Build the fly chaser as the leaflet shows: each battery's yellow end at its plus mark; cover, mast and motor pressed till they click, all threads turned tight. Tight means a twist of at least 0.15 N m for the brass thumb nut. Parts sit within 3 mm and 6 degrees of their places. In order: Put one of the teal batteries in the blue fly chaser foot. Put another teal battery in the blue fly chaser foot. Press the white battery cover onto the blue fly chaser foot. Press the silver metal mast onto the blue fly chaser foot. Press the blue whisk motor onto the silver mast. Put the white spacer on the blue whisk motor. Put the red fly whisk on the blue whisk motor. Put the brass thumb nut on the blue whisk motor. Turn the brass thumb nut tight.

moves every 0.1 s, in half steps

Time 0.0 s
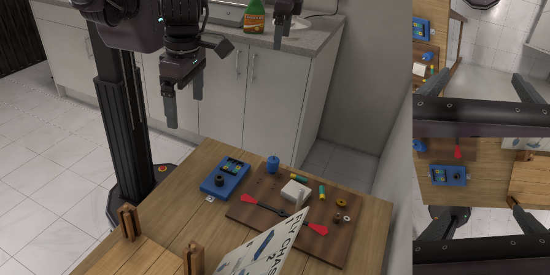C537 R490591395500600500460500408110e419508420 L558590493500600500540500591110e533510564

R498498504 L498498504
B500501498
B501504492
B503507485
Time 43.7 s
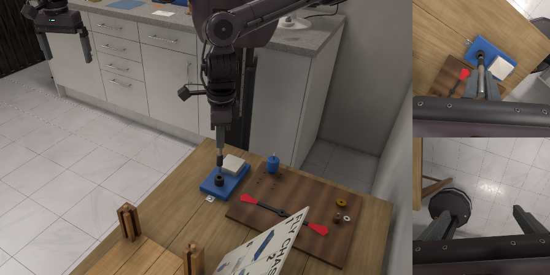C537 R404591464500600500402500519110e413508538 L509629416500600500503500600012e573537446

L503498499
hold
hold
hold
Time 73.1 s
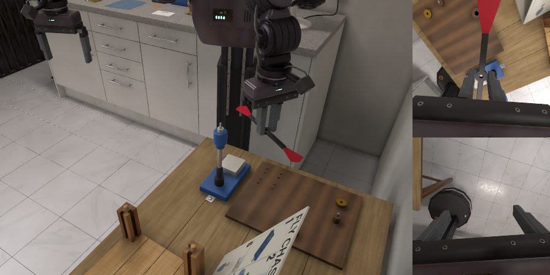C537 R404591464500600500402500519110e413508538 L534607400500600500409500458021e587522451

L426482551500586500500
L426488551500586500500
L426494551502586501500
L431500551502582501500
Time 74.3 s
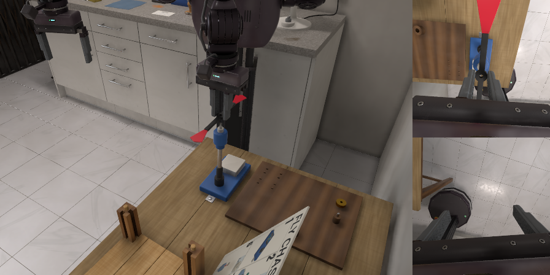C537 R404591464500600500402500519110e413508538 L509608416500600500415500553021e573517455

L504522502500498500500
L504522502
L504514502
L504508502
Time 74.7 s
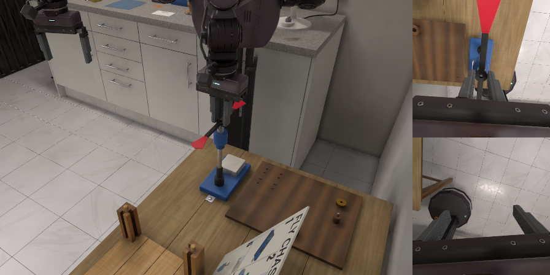C537 R404591464500600500402500519110e413508538 L509612416500600500415500552021e572519453

L503506504
L503504504
hold
hold
hold
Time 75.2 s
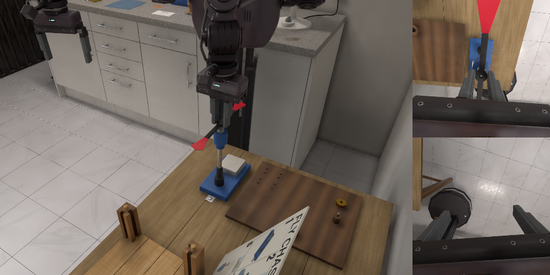C537 R404591464500600500402500519110e413508538 L509613416500600500415500552021e572520453

L504510502
L504518502
L502512501
hold
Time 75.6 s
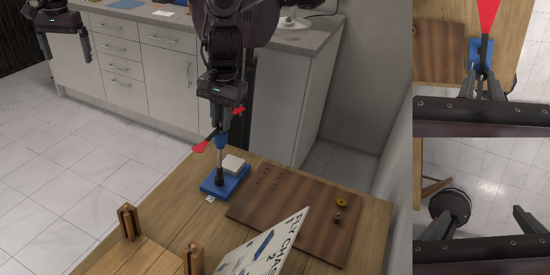C537 R404591464500600500402500519110e413508538 L509616416500600500415500552021e572521452

hold
L503498504
L503498504500500500520
hold
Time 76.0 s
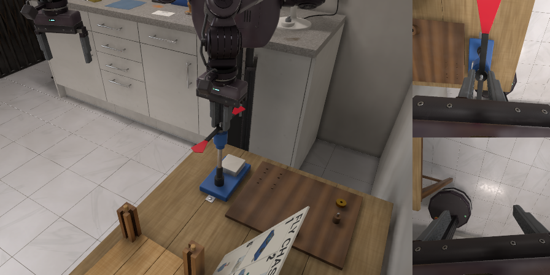C537 R404591464500600500402500519110e413508538 L509616416500600500415500552021e572521452

hold
hold
hold
hold
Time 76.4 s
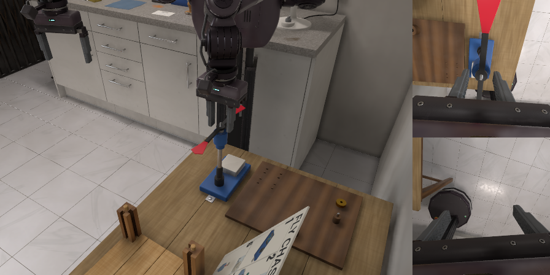C537 R404591464500600500402500519110e413508538 L509616416500600500415500552041e572521452

L504494502
L504472502
L508450502500498500500
L536452495500484500500
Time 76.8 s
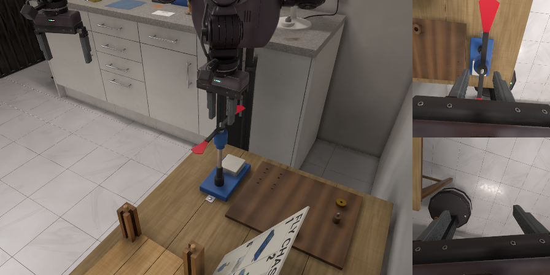C537 R404591464500600500402500519110e413508538 L510609416500600500413500550041e573519454

L569472487500468500500
L592514481500456500500
L605548476500450500500
L610566476500450500500
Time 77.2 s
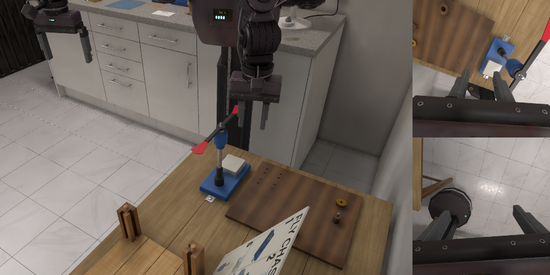C537 R405591464500600500402500519110e413508538 L531614411500600500402500518041e588521452

L607566477500450500500e568536493
L606564479500448500500
L605562481498448499500
L606564479498448499500e563556500
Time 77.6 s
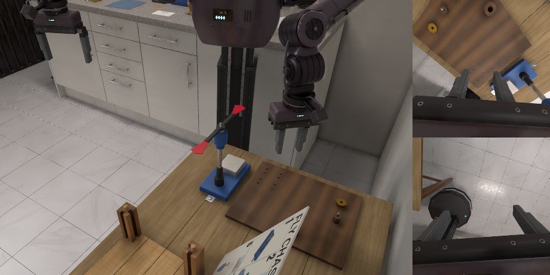C537 R404591464500600500402500519110e413508538 L554628405500600500402500478041e604529452

L609566478500448500500e559560502
L609566478500450500500
L607564477500450500500e548556510
L605566478500450500500e539560508
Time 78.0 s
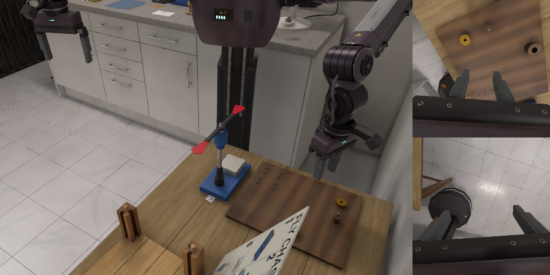C537 R404591464500600500402500519110e413508538 L575641400500600500416500446041e618542454

L596568481498454499500
L567558486498468499500
L534542494500482500500e505538498
L512522499
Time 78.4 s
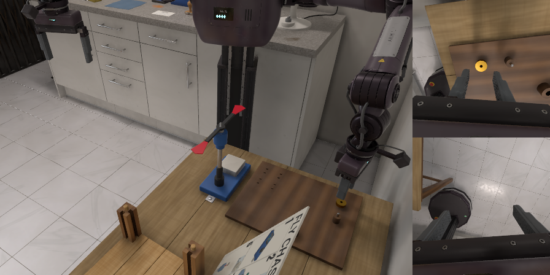C537 R405591464500600500402500519110e413507538 L590655397500600500433500426041e622551455

hold
hold
hold
hold
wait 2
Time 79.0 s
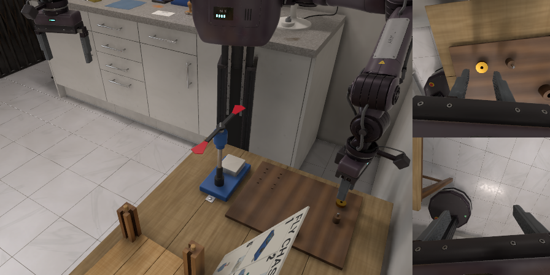C537 R404591464500600500402500519110e413507538 L590655397500600500432500426041e622552455

L497498501
hold
hold
hold
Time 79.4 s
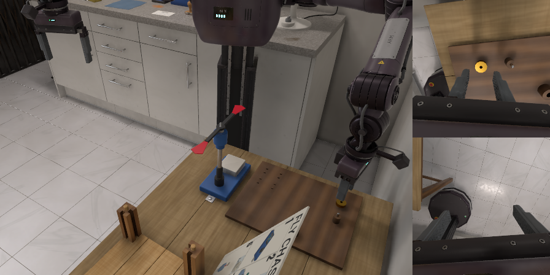C537 R404591464500600500402500519110e413507538 L590655397500600500432500426041e622552455

L501524503
L501546503
L501548503
L502538501
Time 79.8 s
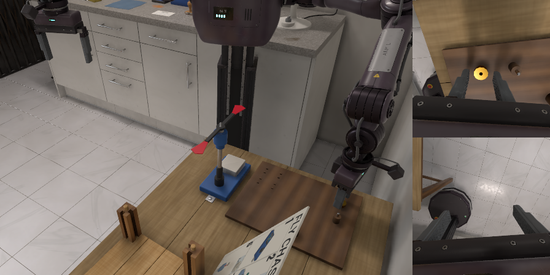C537 R404591464500600500402500519110e413507538 L589664397500600500432500426041e620556454

L502520501
hold
L501498503
hold
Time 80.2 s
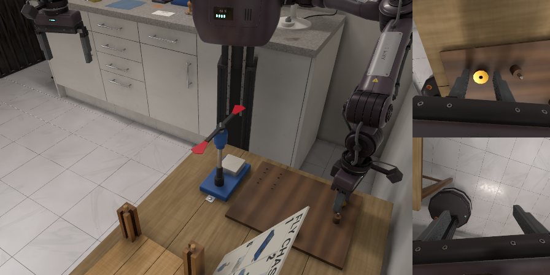C537 R404591464500600500402500519110e413507538 L590666397500600500432500426041e620558454

L501498503500500500460
hold
hold
hold
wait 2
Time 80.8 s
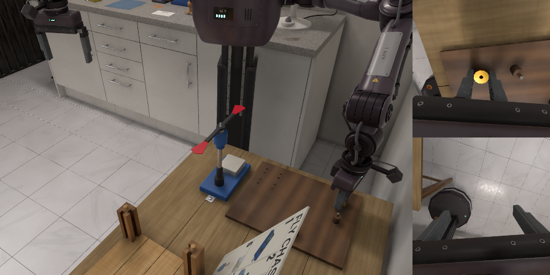C537 R404591464500600500402500519110e413507538 L590666397500600500432500426025e620558454

hold
hold
L501494503
L501466503
L499430502498498499500
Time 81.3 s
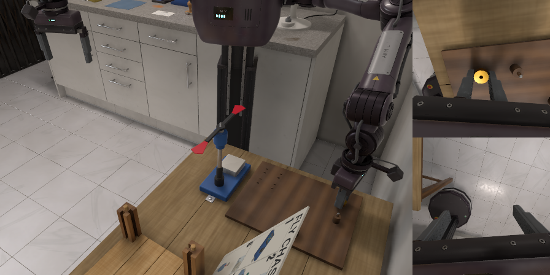C537 R404591464500600500402500519110e413507538 L590663397500600500432500427025e621556454

L487400505500490500500
L468388511500480500500e504454506
L438398516500460500500e487458496
L411416523503442499500e466460483
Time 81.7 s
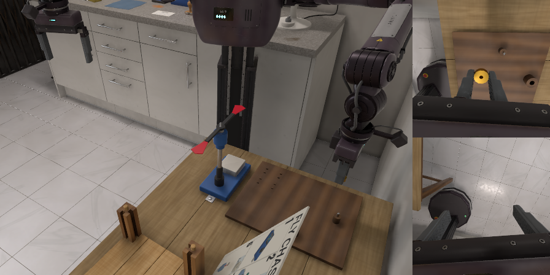C537 R405591464500600500402500519110e413508538 L582641398500600499446499416025e623547456

L394430526503432499500e449452477
L388438528500428500500e440450477
L390440528500426500500e432448480
L390438528502424501500e426446483
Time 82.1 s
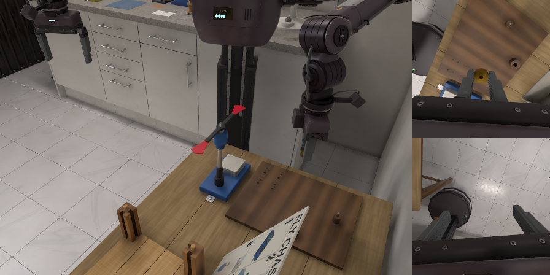C537 R404591464500600500402500519110e413507538 L558626404501600499497499400025e611536452

L392440529502426501500e419450487
L390440528500426500500e417452492
L391440527500426500500e411454499
L391440527499424502500e408456506
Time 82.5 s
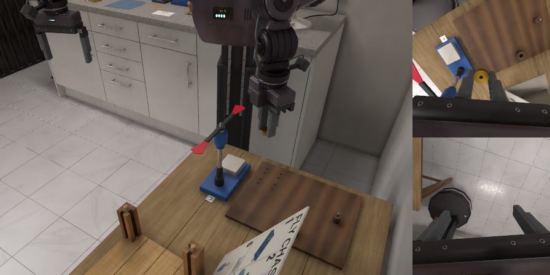C537 R404591464500600500402500519110e413507538 L533613410501600500551500414025e593524451

L390442528499424502500e405460511
L397448527499428502500e405466516
L423474520500446500500e425484512
L455502514500466500500e452504503
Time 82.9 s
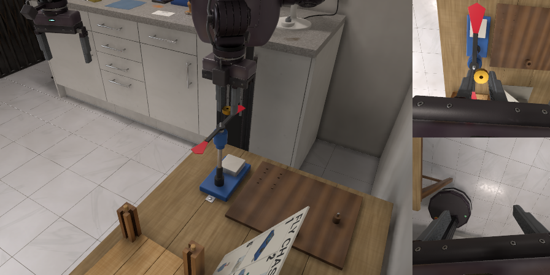C537 R404591464500600500402500519110e413507538 L511603415501600500587499450025e574517454

L483510507501484503500e479510497
L499502502
hold
hold
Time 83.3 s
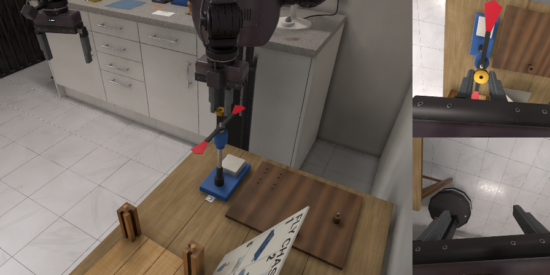C537 R405591464500600500402500519110e413507538 L509604416500600500590500457025e573518454

hold
hold
L502520501
L504540502
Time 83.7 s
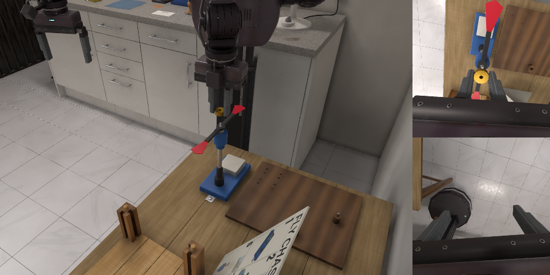C537 R404591464500600500402500519110e413507538 L508606416500600500590500456025e572519453

L505536503
L504518502
L504510502
L503510504
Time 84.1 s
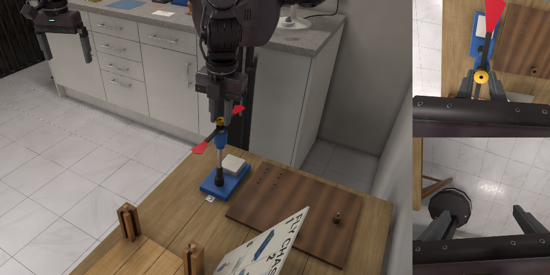C537 R404591464500600500402500519110e413507538 L509612416500600500590500456025e573522451

hold
L501502503
hold
hold
L501502503500548500500
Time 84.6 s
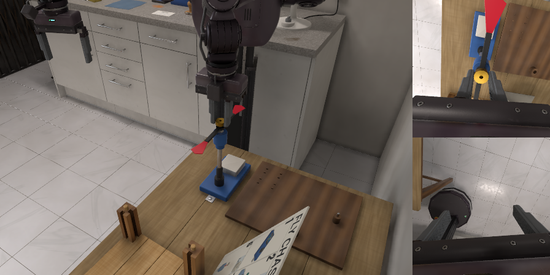C537 R404591464500600500402500519110e413507538 L509612416500600500590500456025e573522451

L501502503500596500500e484478514
L501502503500612500500
L501502503500614500500
L501502503499614502500
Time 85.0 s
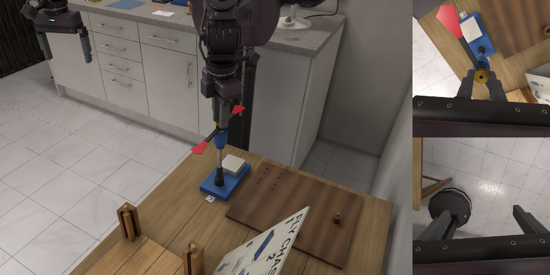C537 R404591464500600500402500519110e413507538 L509612416501600500533500406025e570517455

L501502503499614502500
L501502503500614500500e491496505
L501502503500612500500e495504497
L502502501499612502500e497504496
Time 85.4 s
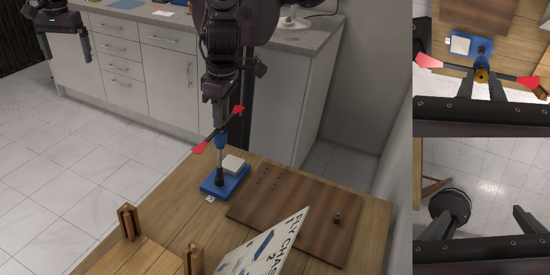C537 R404591464500600500402500519110e413507538 L509612416500600500450500413025e569514456

L501502503499614502500e496502500
L501502503499614502500e496504500
L501502503499614502500e497506496
L501502503499612502500e498508495
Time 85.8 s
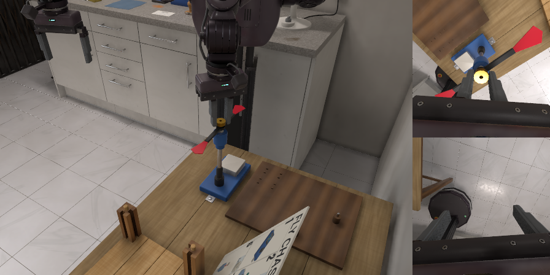C537 R404591464500600500402500519110e413507538 L509613416500600500402500481025e569514456

L501502503499612502500e496504498
L501502503500614500500e495504497
L501502503500614500500e495504497
L502502501501612503500e496504498
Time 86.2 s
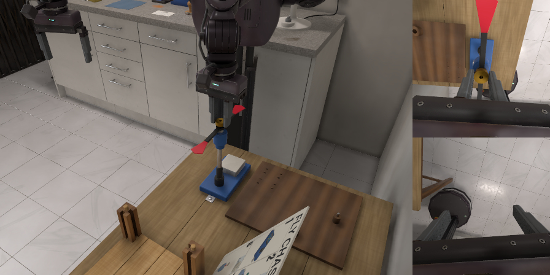C537 R404591464500600500402500519110e413507538 L509613416501600500422501562025e569514456

L501502503502612501500e496506498
L501502503500614500500e496508496
L501502503500614500500e494502499
L501502503502614501500e494502499
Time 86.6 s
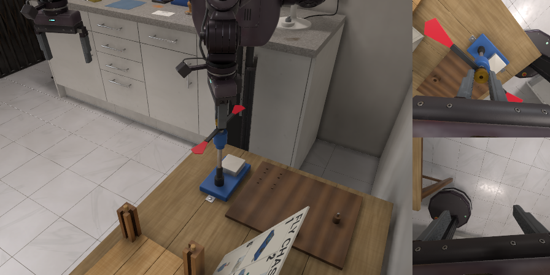C537 R404591464500600500402500519110e413507538 L509613416500600500496500600025e569514457

L501502503502614501500e495506497
L501502503500612500500e497508496
L501502503500614500500
L501502503502614501500
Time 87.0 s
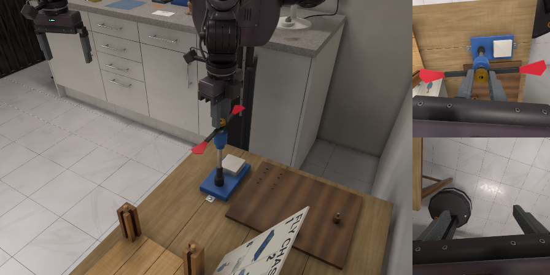C537 R404591464500600500402500519110e413507538 L509613416500600500573500568025e568513457

L501502503500606500500
L501502503500566500500
hold
hold
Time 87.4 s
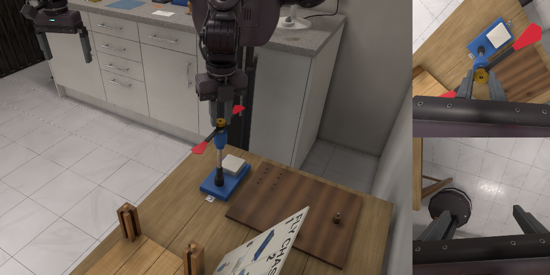C537 R404591464500600500402500519110e413507538 L509613416501600500597499524025e566510460

hold
L501502503500500500510
L501502503500500500509
hold
hold
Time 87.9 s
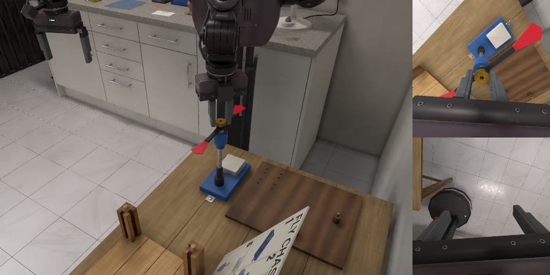C537 R404591464500600500402500519110e413507538 L509613416501600500597499524028e566510460

hold
hold
L504496502499474502500
L504496502499428502500
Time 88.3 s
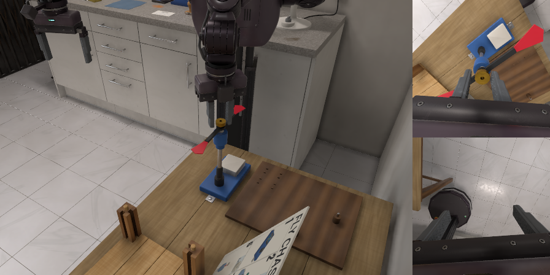C537 R404591464500600500402500519110e413507538 L509613416500600500595500532034e567511460

L504498502500396500500
L504498502500388500500
L501500503500386500500
L501500503500386500500
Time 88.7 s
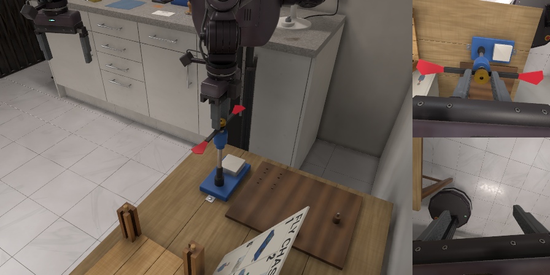C537 R404591464500600500402500519110e413507538 L509613416500600500541500591034e570516455

L503498504500386500500
L505498503500386500500
L504500502500386500500
L502500501500386500500e500526487
